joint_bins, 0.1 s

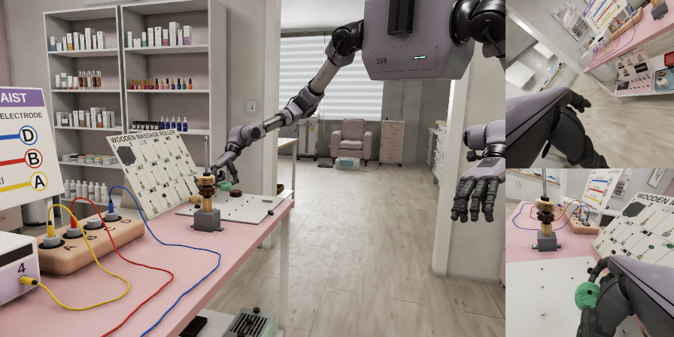R joints -19 46 95 55 -35 15, 395 -480 828, 5 33 -94, 98 -20 -2, 26, tips 15 19 108, 24 78 111, 5 43 68, -11 40 60, -27 38 55. L joints -42 14 132 0 -42 0, 292 316 897, 20 14 -97, -97 19 -17, 96, tips 15 12 123, 26 -105 124, 5 -106 125, -16 -106 122, -40 -102 103. Torso joints 540. Base. Camera 1165 587 1141, -63 -75 -18, -77 64 1

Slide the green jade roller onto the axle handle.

134 130 135 129 117 129 31 128 128 128 128 128 128 128 128 128 128 128 128 128 129 127 128 128 128 128 128 128 255 128 128 128 128 128 128 128 128 128 128 128 128 128 128 128 128 128 128 128
